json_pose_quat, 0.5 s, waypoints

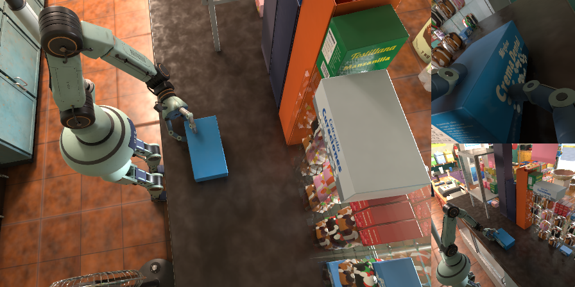R 393 -190 1162, 32 -92 -22, -53 2 -85, 57, tips 0 -50 146, 9 10 143, -39 24 146. Camera 516 -620 2121, -3 37 -93, 98 -15 -10
{"arm": {"position": [0.393, -0.190, 1.162], "rotation": [0.056, 0.322, -0.712, 0.622], "gripper": 0.057, "thumb": [0.000, -0.050, 0.146], "index": [0.009, 0.010, 0.143], "middle": [-0.039, 0.024, 0.146]}}

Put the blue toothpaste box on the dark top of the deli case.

{"arm": {"position": [0.392, -0.184, 1.160], "rotation": [0.053, 0.347, -0.761, 0.546], "gripper": 0.045, "thumb": [-0.001, -0.044, 0.146], "index": [0.010, 0.006, 0.141], "middle": [-0.031, 0.017, 0.145]}}
